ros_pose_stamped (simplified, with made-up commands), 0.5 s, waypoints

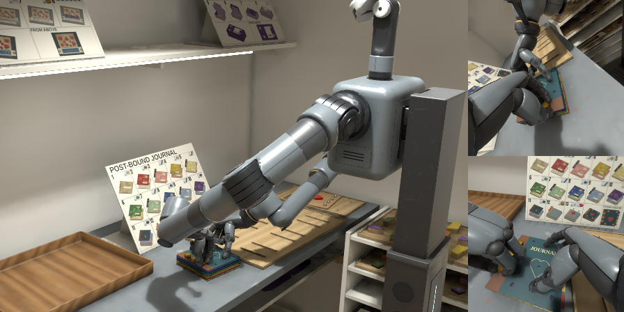R 449 182 46, 8 51 -85, 97 -23 -4, 54, tips 20 -1 124, 28 95 125, 6 44 74, -13 41 65. L 427 272 48, 0 -4 -100, -11 99 -4, 9, tips 17 -36 122, 25 -60 123, 6 -64 123, -13 -40 63. Base. Camera -516 1481 806, 55 -79 -27, -82 -58 3
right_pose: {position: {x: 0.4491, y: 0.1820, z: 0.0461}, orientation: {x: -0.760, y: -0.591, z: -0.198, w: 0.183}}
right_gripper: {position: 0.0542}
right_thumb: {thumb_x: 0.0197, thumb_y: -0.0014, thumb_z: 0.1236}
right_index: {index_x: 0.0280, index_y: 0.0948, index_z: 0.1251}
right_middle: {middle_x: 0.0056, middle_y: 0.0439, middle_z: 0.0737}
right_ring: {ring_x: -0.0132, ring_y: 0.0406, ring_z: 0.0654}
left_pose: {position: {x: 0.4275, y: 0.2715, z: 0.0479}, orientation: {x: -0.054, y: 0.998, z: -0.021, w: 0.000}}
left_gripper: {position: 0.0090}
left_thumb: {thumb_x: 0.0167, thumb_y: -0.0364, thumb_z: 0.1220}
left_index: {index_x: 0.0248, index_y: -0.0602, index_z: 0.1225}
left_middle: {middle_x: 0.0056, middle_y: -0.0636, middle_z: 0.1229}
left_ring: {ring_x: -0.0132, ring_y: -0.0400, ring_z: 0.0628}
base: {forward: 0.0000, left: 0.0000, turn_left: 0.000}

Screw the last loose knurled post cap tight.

right_pose: {position: {x: 0.4506, y: 0.1813, z: 0.0378}, orientation: {x: -0.761, y: -0.592, z: -0.195, w: 0.179}}
right_gripper: {position: 0.0524}
right_thumb: {thumb_x: 0.0165, thumb_y: -0.0006, thumb_z: 0.1235}
right_index: {index_x: 0.0275, index_y: 0.0929, index_z: 0.1253}
right_middle: {middle_x: 0.0056, middle_y: 0.0439, middle_z: 0.0738}
right_ring: {ring_x: -0.0132, ring_y: 0.0406, ring_z: 0.0655}
left_pose: {position: {x: 0.4299, y: 0.2727, z: 0.0427}, orientation: {x: 0.506, y: 0.862, z: -0.023, w: -0.018}}
left_gripper: {position: 0.0000}
left_thumb: {thumb_x: 0.0182, thumb_y: -0.0572, thumb_z: 0.1139}
left_index: {index_x: 0.0242, index_y: -0.0538, index_z: 0.1211}
left_middle: {middle_x: 0.0056, middle_y: -0.0554, middle_z: 0.1204}
left_ring: {ring_x: -0.0132, ring_y: -0.0406, ring_z: 0.0580}
base: {forward: -0.0001, left: 0.0000, turn_left: -0.001}
